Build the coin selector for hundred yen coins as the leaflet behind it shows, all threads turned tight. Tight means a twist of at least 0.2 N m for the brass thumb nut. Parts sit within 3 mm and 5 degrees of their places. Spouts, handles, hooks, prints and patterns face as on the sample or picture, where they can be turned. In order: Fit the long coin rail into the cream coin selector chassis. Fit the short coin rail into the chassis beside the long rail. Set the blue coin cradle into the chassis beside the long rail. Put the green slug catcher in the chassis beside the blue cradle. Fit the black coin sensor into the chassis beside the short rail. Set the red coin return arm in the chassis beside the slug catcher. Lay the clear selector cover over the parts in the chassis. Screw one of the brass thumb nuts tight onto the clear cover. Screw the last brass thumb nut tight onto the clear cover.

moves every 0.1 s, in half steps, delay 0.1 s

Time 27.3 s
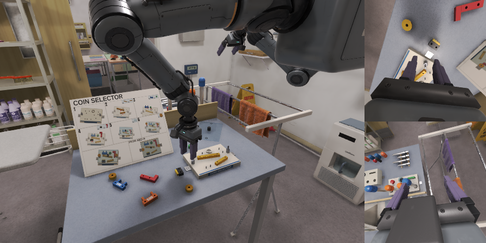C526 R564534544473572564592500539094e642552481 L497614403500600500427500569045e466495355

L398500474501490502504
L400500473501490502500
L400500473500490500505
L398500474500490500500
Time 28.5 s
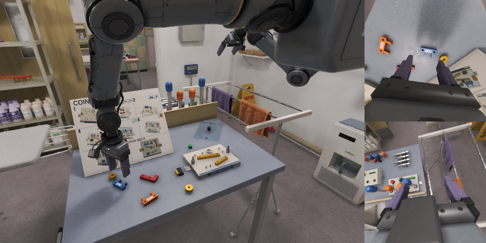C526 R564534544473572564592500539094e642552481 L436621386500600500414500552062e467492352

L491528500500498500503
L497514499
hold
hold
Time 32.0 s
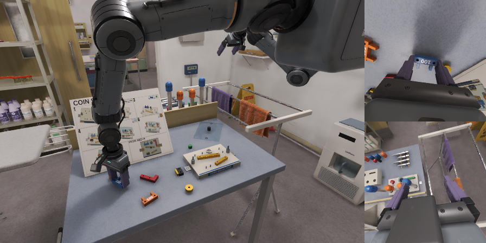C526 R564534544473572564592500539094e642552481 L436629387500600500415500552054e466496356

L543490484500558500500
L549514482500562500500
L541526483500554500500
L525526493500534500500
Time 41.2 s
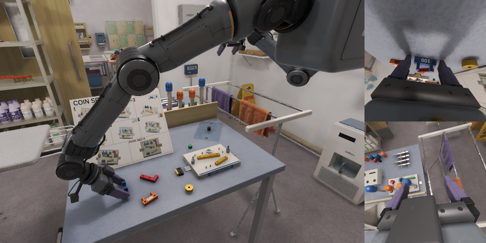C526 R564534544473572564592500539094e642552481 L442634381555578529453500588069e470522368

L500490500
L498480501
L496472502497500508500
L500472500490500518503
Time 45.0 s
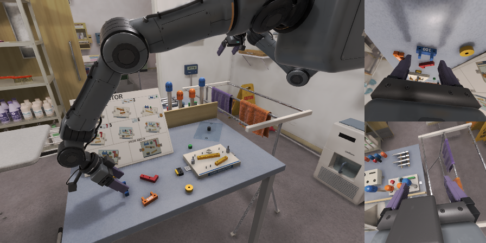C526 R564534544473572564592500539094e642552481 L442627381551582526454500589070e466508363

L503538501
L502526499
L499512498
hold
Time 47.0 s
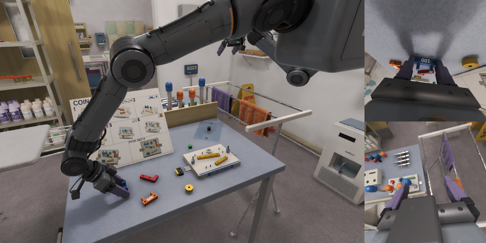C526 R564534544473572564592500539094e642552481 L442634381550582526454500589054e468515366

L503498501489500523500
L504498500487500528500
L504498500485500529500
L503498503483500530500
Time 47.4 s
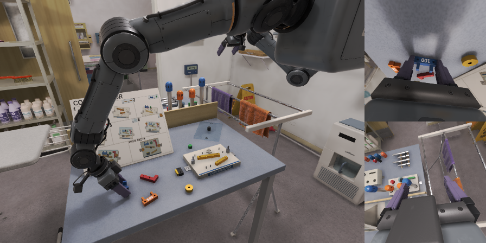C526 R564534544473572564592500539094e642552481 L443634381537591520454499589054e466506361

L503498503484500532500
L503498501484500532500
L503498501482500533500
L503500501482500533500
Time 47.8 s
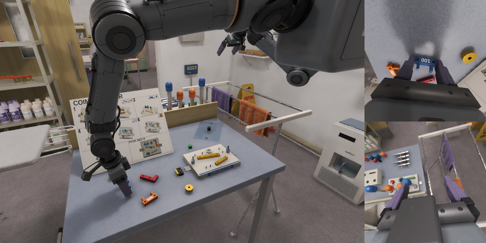C526 R564534544473572564592500539094e642552481 L444633381511599506454500589054e466497355

L503500501484500532500
L501500502485500533500
L501502502485500533500
L503502501484500532500
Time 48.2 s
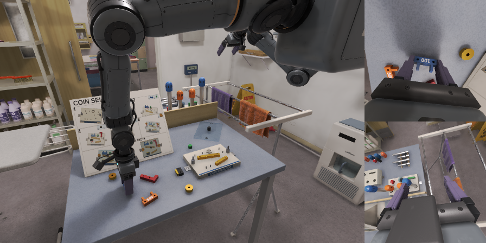C526 R564534544473572564592500539094e642552481 L444633382487599494454500589054e466497355

L503502501482500533500
L503502501482500533500
L503504501484500532500e496532539
L503504501486500531500
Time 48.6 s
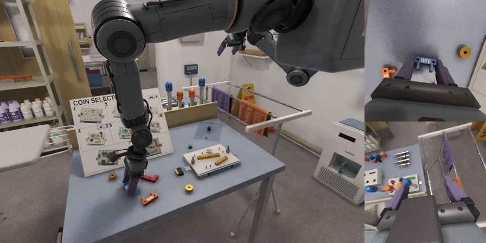C526 R564534544473572564592500539094e642552481 L445633382466593482454500589054e466501358

L501502502488500526500
L503502501490500518515
L500502500
hold
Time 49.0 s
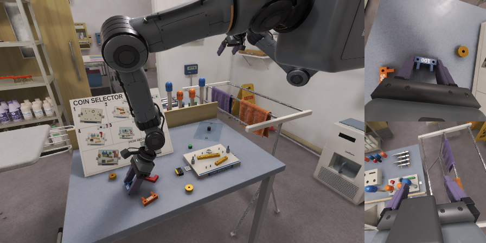C526 R564534544473572564592500539094e642552481 L446634382450582474454500589054e466508366

hold
L500500500500500500500
hold
L500498500
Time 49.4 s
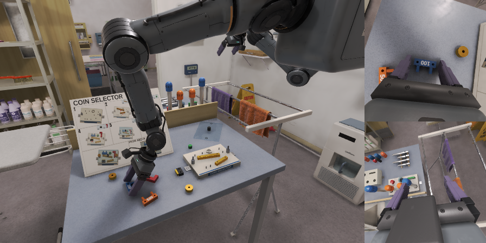C526 R564534544473572564592500539094e642552481 L445634382449582474454500589069e466508367

L500490500
L500478500502500499500
L501472502506500489500
L500472500510500478503
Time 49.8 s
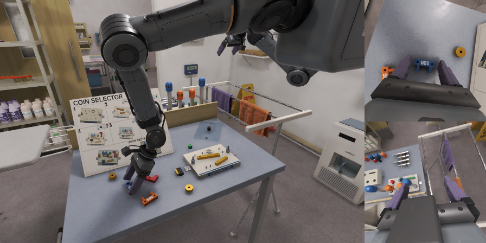C526 R564534544473572564592500539094e642552481 L446630382452584475454500589069e465504363

L503478501515500471500
L505488502518500467505
L503492503518500467500
L503492503517500466500
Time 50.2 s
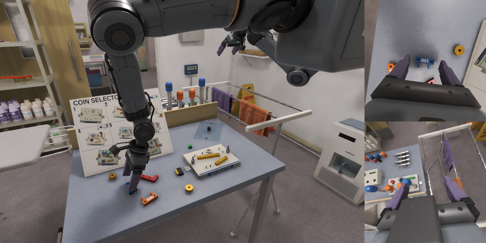C526 R564534544473572564592500539094e642552481 L446627383470594485454500589074e466497355

L505492502517500466500
L505492502516500468503
L503494503512500474500
L503496501510500482500
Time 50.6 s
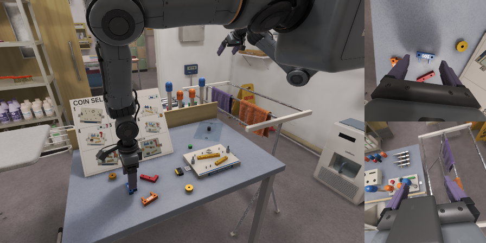C526 R564534544473572564592500539094e642552481 L447625383493600497454500589077e468491350

L503498501507500490500
hold
hold
hold
hold
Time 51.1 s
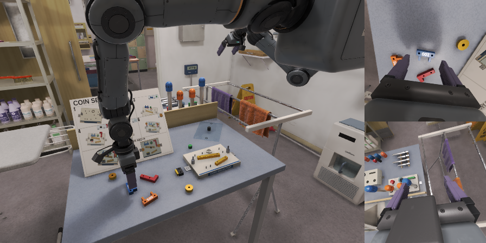C526 R564534544473572564592500539094e642552481 L448625383500600501454499589077e468491349

L497510499
L495520498500500500503
L495536498
L494546496500500500486
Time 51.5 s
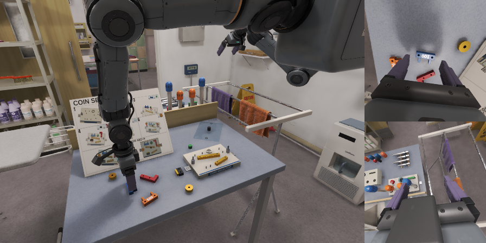C526 R564534544473572564592500539094e642552481 L447628383500600501454499589077e468492350

L497540497
L497526499500500500460
L497512499498500501460
L500504500498500501460
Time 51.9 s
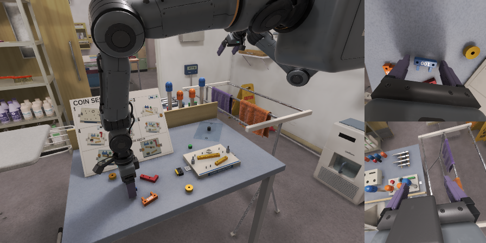C526 R564534544473572564592500539094e642552481 L446635383500600500454500589069e466498355

L500500500500500500460
L500500500500500500490
L500500500500500500490
L500498500500500500490
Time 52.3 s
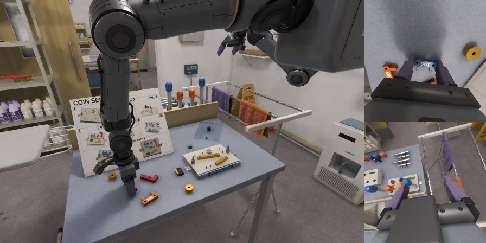C526 R564534544473572564592500539094e642552481 L446636383500600500454500589054e466498356

L500490500
L500476500
L503456503500498500500
L510440507500494500500
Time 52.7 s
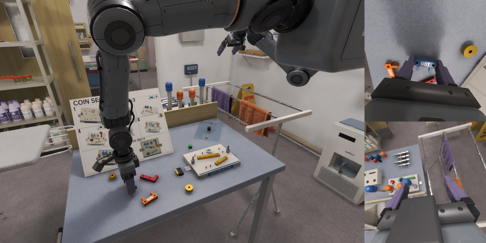C526 R564534544473572564592500539094e642552481 L446632383500600500454500589054e467496354

L528430518500482500500
L549432530502470499500
L568454543499458498500
L581478553499450498500
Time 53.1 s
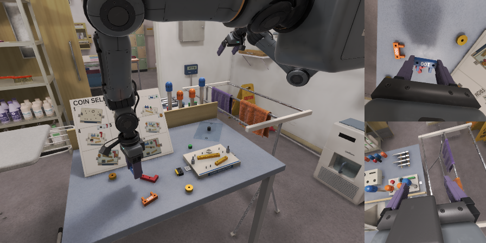C526 R564534544473572564592500539094e642552481 L454617387499600500439499579054e469487346

L588492557500446500500
L589498554500446500500
L589502554502446499500
L588502557502446499500
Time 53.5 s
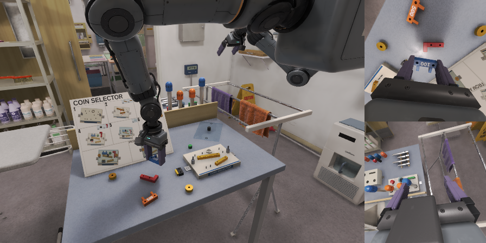C526 R564534544473572564592500539094e642552481 L473615400499600500413499549054e468489349

L588500557499446498500
L587500555499446498500e486538557
L587500555500444500500e488538569
L586500557500444500500
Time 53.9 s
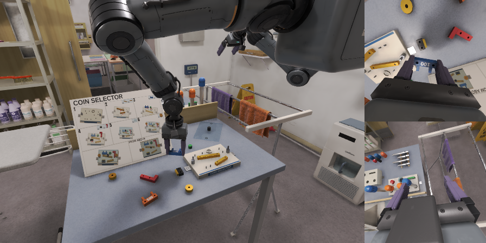C526 R564534544473572564592500539094e642552481 L494615414499600500400499504054e464499363

L587506555499446498500
L585514551499448498500
L570526543500456500500
L550536532500468500500
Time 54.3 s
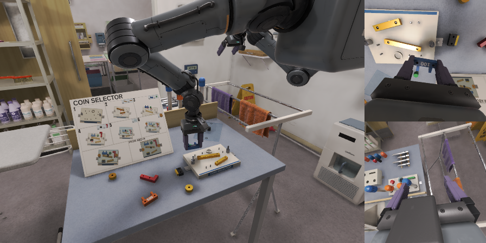C526 R564534544473572564592500539094e642552481 L511618424500600500404500471054e464508377

L525534517500482500500
L509526505500492500500
L500514500
hold
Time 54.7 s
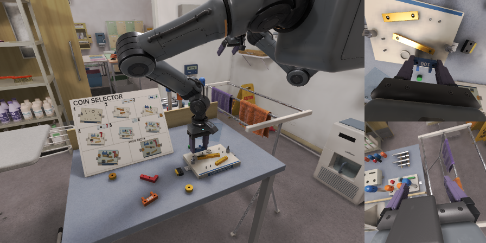C526 R564534544473572564592500539094e642552481 L516624427500600500409500459054e467515385

L500500500
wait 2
L500508500
L498518501
L498520501
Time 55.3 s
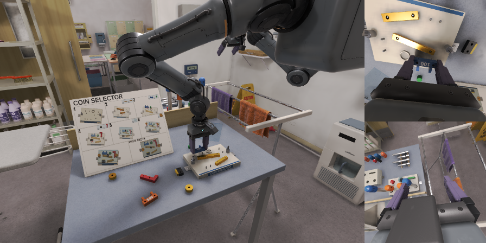C526 R564534544473572564592500539094e642552481 L516625427500600500409500459054e467516386

L500518500
L500518500
L500516500
hold
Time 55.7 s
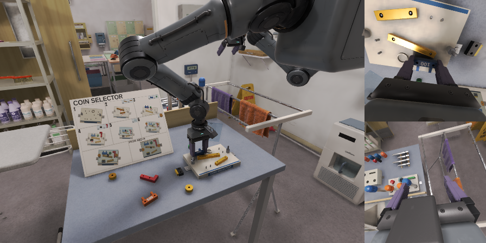C526 R564534544473572564592500539094e642552481 L515630427500600500409500459054e468518386

L500502500
hold
hold
L500502500500500500510
L500502500500500500506
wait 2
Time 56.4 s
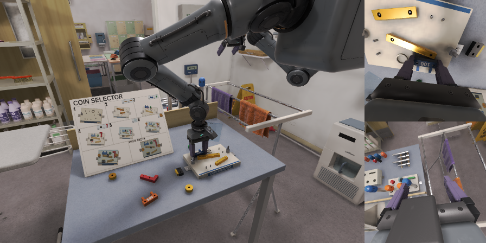C526 R564534544473572564592500539094e642552481 L515630427500600500409500459062e468519386

L500494500
L500486500e496490502
L499474503500502500500e494484501
L497458508500508500500e491478500
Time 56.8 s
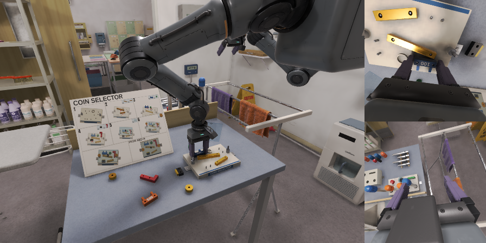C526 R564534544473572564592500539094e642552481 L515629427500600500409500459060e468518386

L491456524500522500494
L483470545500544500500
L479486560500560500489
L476498564500566500500
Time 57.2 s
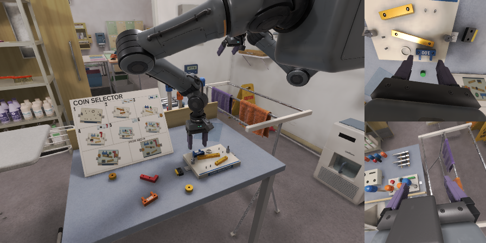C526 R564534544473572564592500539094e642552481 L513621435500600500402500483060e467514391

L477504561500562500491
L479508556500558500500
L482512543500546500500e508498536
L490514527501526502500
